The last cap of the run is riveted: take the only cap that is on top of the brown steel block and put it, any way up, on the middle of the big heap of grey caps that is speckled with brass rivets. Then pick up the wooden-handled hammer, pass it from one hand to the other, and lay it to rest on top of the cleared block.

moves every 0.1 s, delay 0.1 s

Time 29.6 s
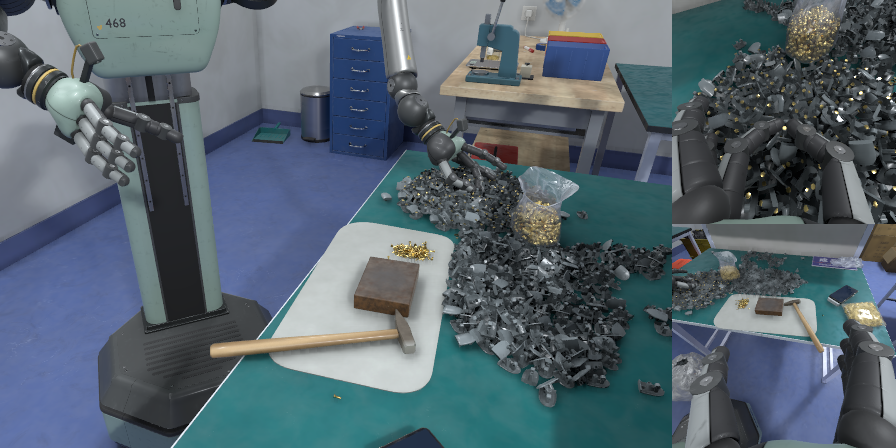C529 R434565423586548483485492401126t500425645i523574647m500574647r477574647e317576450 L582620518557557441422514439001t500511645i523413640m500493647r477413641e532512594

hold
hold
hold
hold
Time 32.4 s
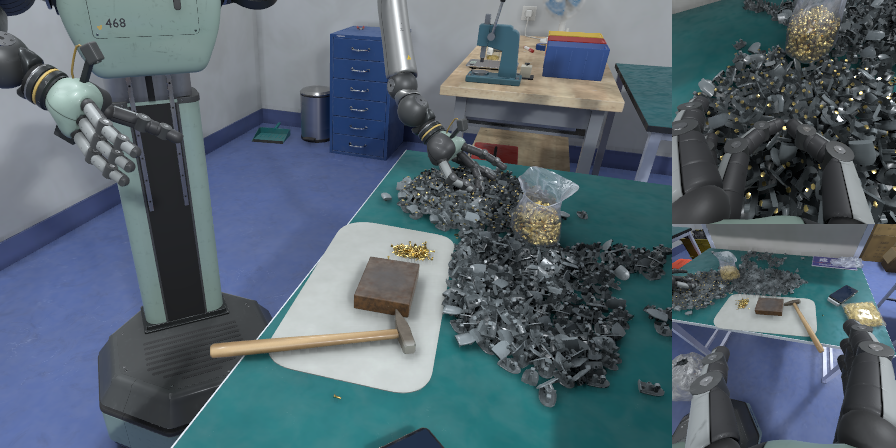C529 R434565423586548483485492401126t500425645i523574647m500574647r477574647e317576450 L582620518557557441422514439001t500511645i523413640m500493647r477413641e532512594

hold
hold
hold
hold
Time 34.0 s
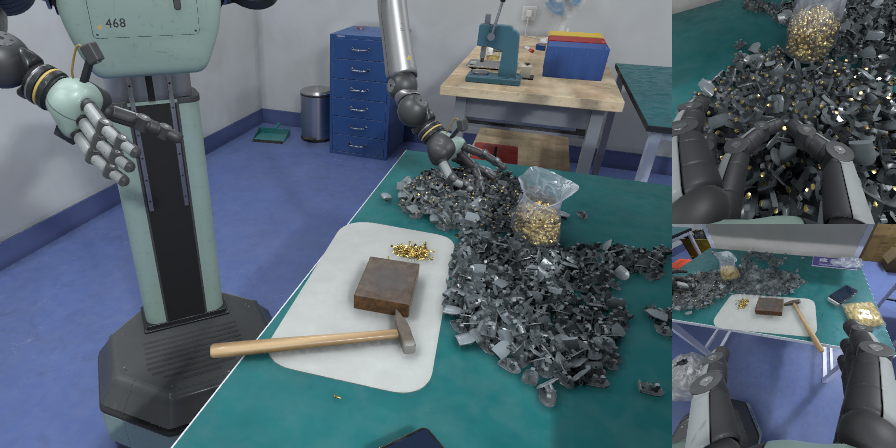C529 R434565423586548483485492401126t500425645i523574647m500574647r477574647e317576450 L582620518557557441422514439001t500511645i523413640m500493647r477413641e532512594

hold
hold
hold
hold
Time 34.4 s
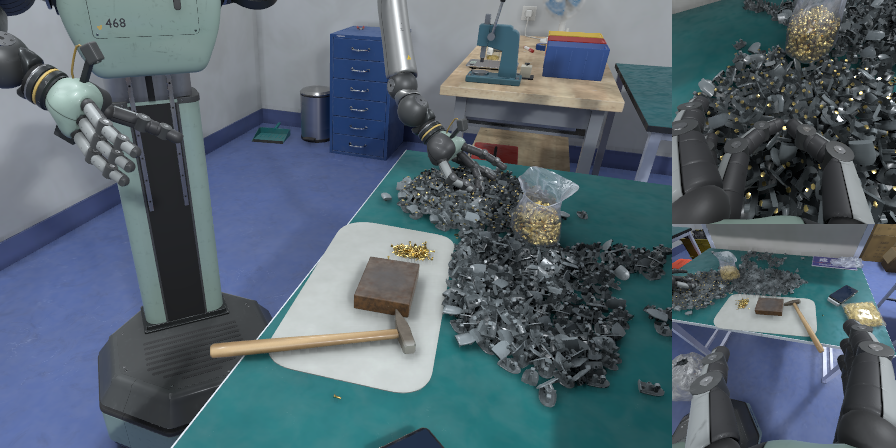C529 R434565423586548483485492401126t500425645i523574647m500574647r477574647e317576450 L582620518557557441422514439001t500511645i523413640m500493647r477413641e532512594

hold
hold
hold
hold
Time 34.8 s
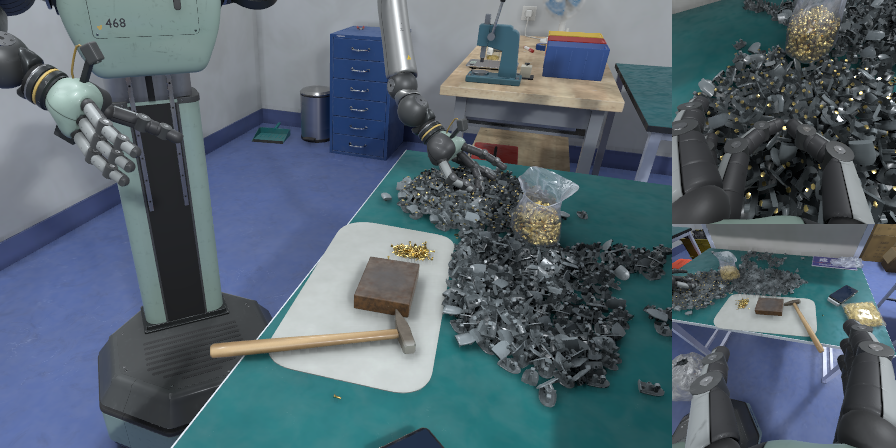C529 R434565423586548483485492401126t500425645i523574647m500574647r477574647e317576450 L582620518557557441422514439001t500511645i523413640m500493647r477413641e532512594

hold
hold
hold
hold
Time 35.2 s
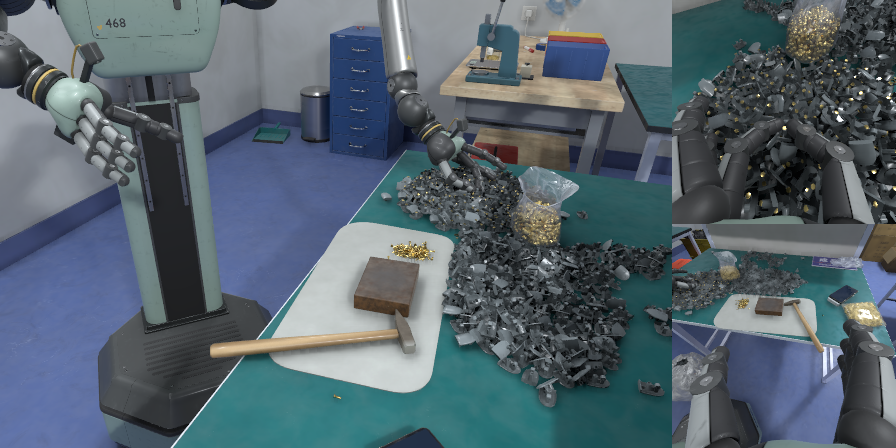C529 R434565423586548483485492401126t500425645i523574647m500574647r477574647e317576450 L582620518557557441422514439001t500511645i523413640m500493647r477413641e532512594

hold
hold
hold
hold
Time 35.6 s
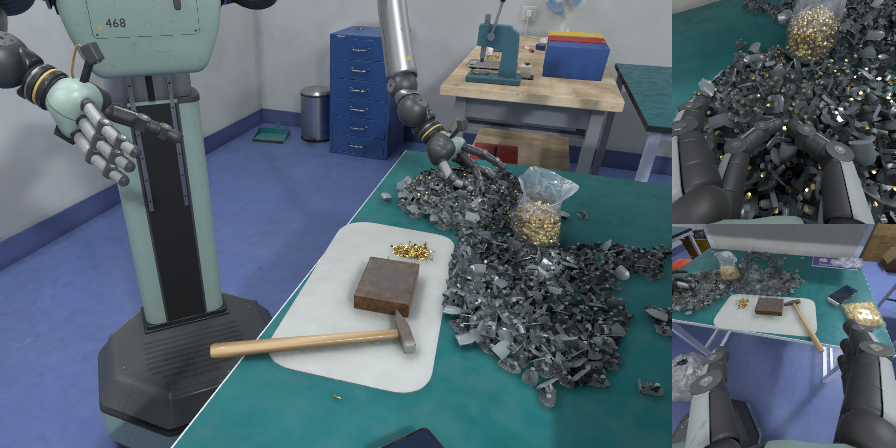C529 R434565423586548483485492401126t500425645i523574647m500574647r477574647e317576450 L582620518557557441422514439001t500511645i523413640m500493647r477413641e532512594

hold
hold
hold
hold
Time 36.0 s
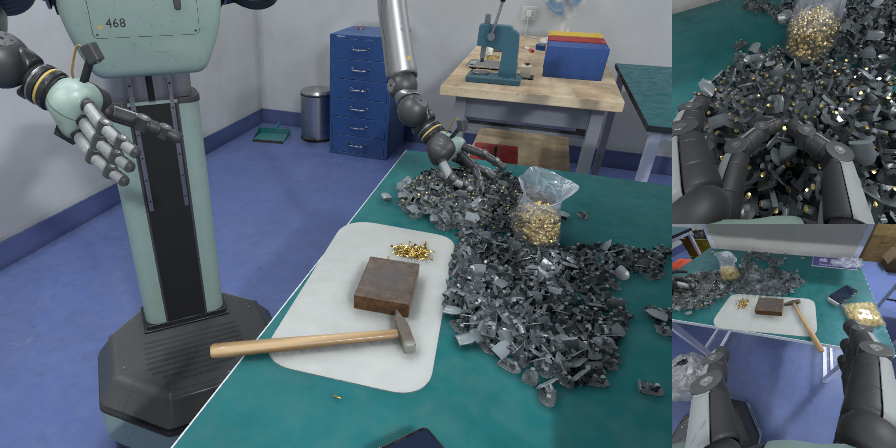C529 R434565423586548483485492401126t500425645i523574647m500574647r477574647e317576450 L582620518557557441422514439001t500511645i523413640m500493647r477413641e532512594

hold
hold
hold
hold
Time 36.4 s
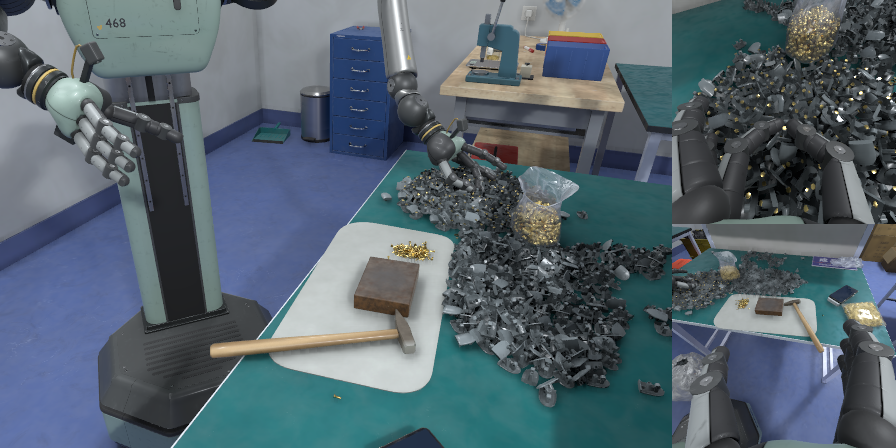C529 R434565423586548483485492401126t500425645i523574647m500574647r477574647e317576450 L582620518557557441422514439001t500511645i523413640m500493647r477413640e532512594

hold
hold
hold
hold
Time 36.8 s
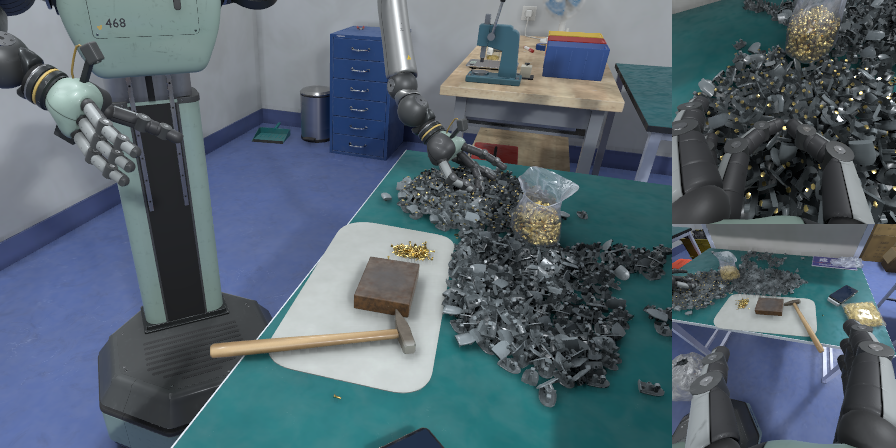C529 R434565423586548483485492401126t500425645i523574647m500574647r477574647e317576450 L582620518557557441422514439001t500511645i523413640m500493647r477413641e532512594

hold
hold
hold
hold
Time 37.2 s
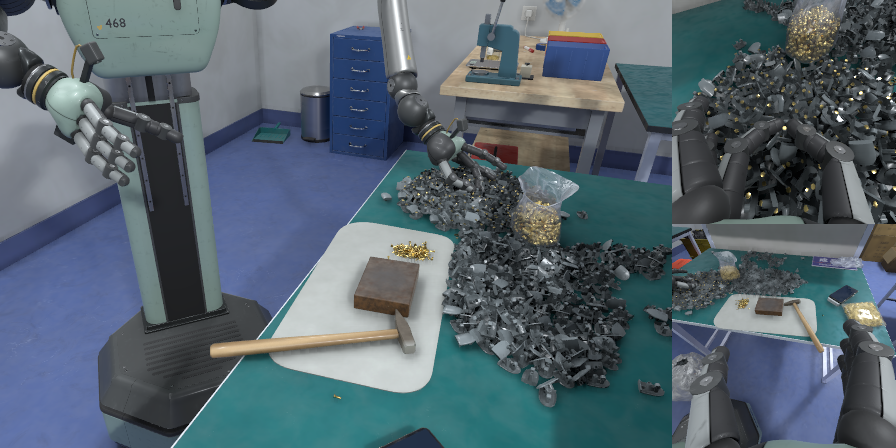C529 R434565423586548483485492401126t500425645i523574647m500574647r477574647e317576450 L582620518557557441422514439001t500511645i523413640m500493647r477413641e532512594

hold
hold
hold
hold
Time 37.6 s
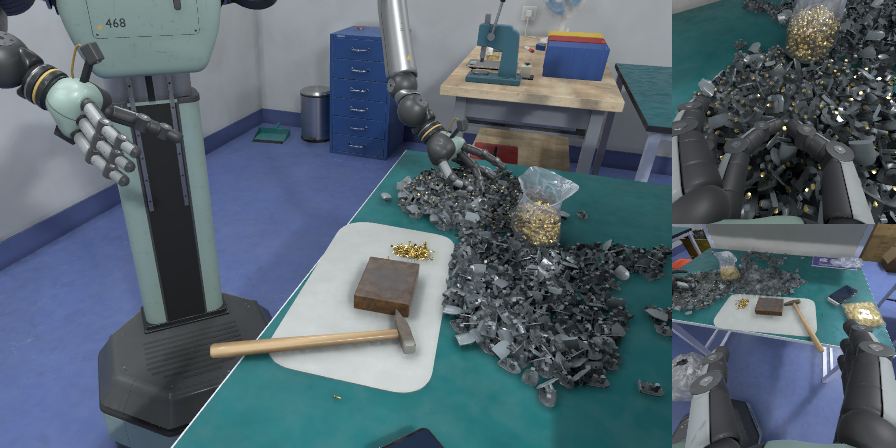C529 R434565423586548483485492401126t500425645i523574647m500574647r477574647e317576450 L582620518557557441422514439001t500511645i523413640m500493647r477413641e532512594

hold
hold
hold
hold
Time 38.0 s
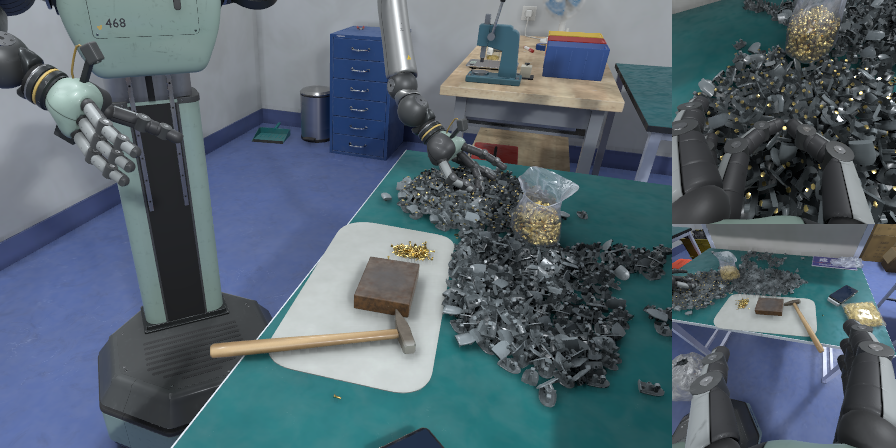C529 R434565423586548483485492401126t500425645i523574647m500574647r477574647e317576450 L582620518557557441422514439001t500511645i523413640m500493647r477413640e532512594

hold
hold
hold
hold
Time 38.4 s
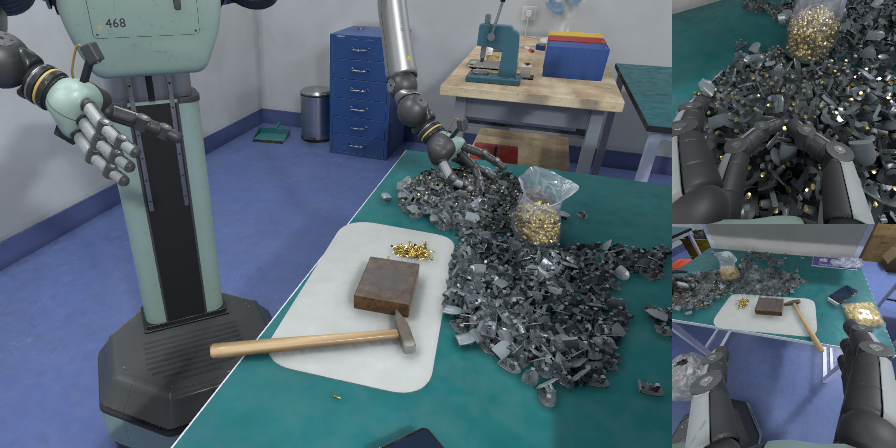C529 R434565423586548483485492401126t500425645i523574647m500574647r477574647e317576450 L582620518557557441422514439001t500511645i523413640m500493647r477413641e532512594

hold
hold
hold
hold
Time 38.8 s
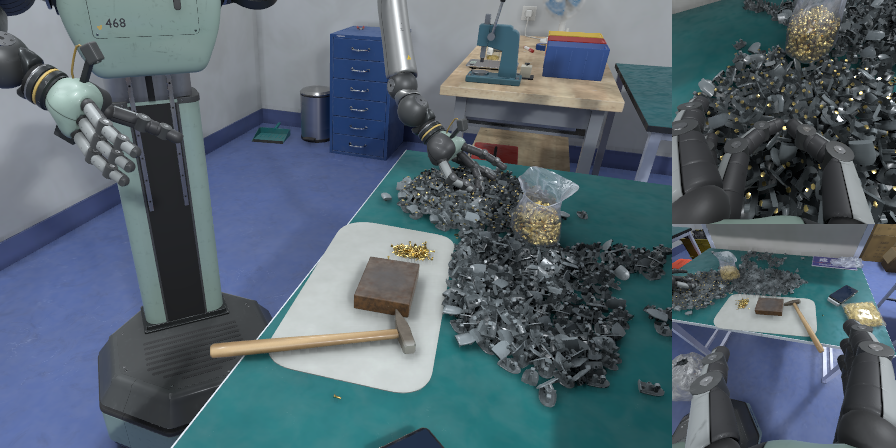C529 R434565423586548483485492401126t500425645i523574647m500574647r477574647e317576450 L582620518557557441422514439001t500511645i523413640m500493647r477413641e532512594

hold
hold
hold
hold
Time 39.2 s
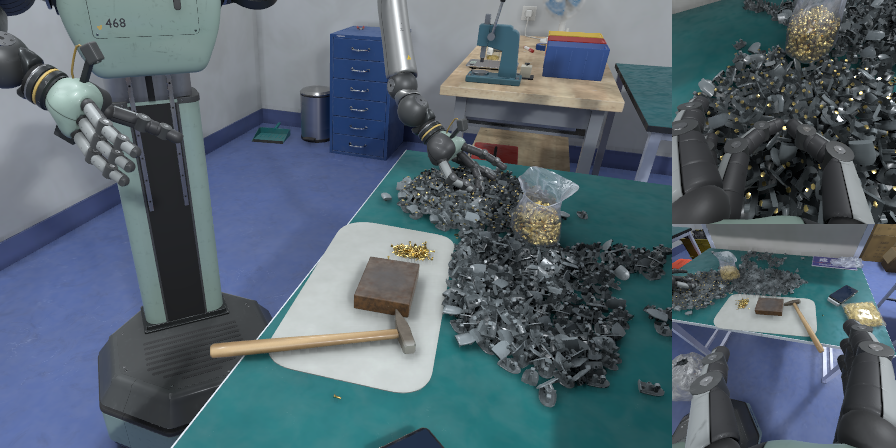C529 R434565423586548483485492401126t500425645i523574647m500574647r477574647e317576450 L582620518557557441422514439001t500511645i523413640m500493647r477413641e532512594

hold
hold
hold
hold
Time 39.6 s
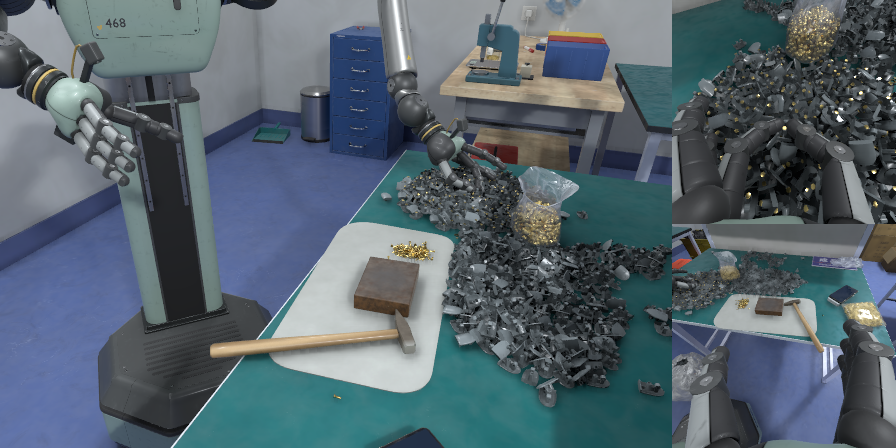C529 R434565423586548483485492401126t500425645i523574647m500574647r477574647e317576450 L582620518557557441422514439001t500511645i523413640m500493647r477413641e532512594

hold
hold
hold
hold
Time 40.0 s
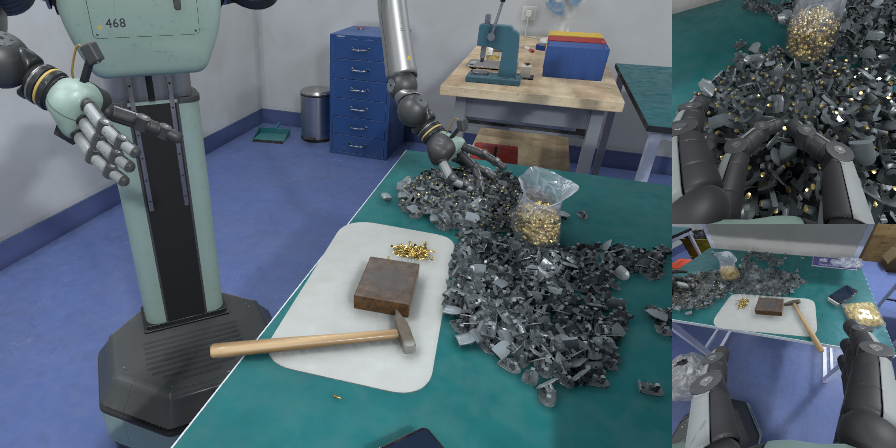C529 R434565423586548483485492401126t500425645i523574647m500574647r477574647e317576450 L582620518557557441422514439001t500511645i523413640m500493647r477413641e532512594

hold
hold
hold
hold
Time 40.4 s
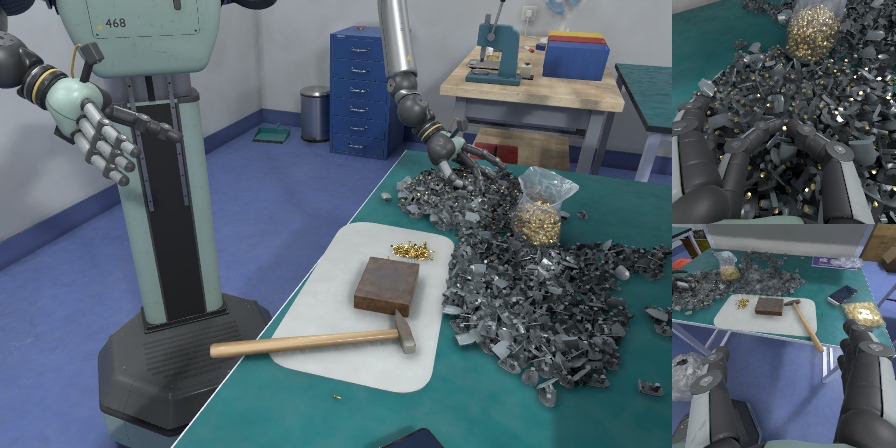C529 R434565423586548483485492401126t500425645i523574647m500574647r477574647e317576450 L582620518557557441422514439001t500511645i523413640m500493647r477413641e532512594

hold
hold
hold
hold
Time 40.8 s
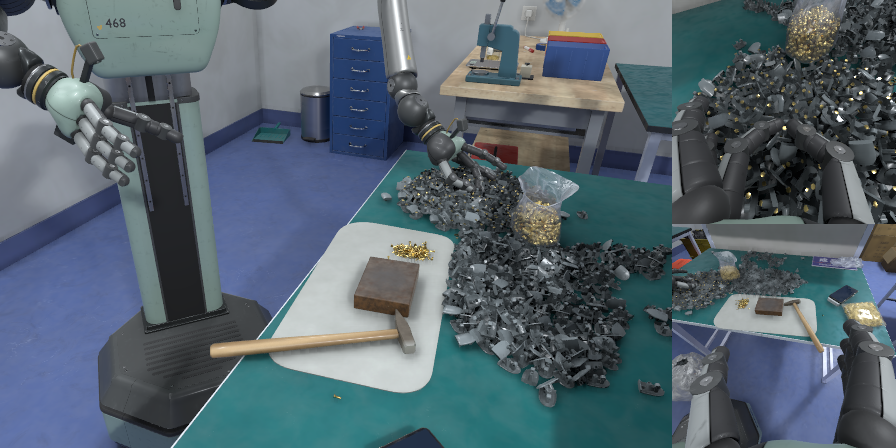C529 R434565423586548483485492401126t500425645i523574647m500574647r477574647e317576450 L582620518557557441422514439001t500511645i523413640m500493647r477413641e532512594

hold
hold
hold
hold
